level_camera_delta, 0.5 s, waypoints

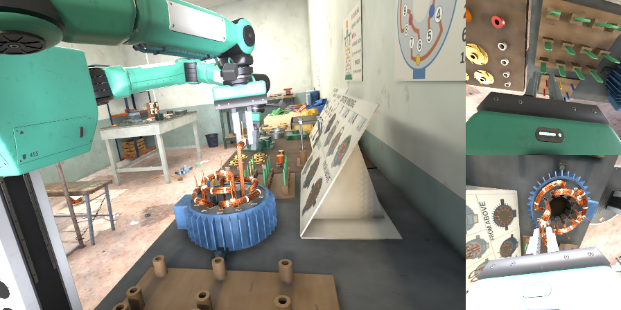R 12 109 592, 0 100 1, -100 0 -3, 13. L 51 199 922, -14 99 2, -23 -1 -97, 21. Base. Camera 1122, -3 23 97, 99 13 0

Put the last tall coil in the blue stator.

R502525496499499498487 L500500500500500500500 B500500500
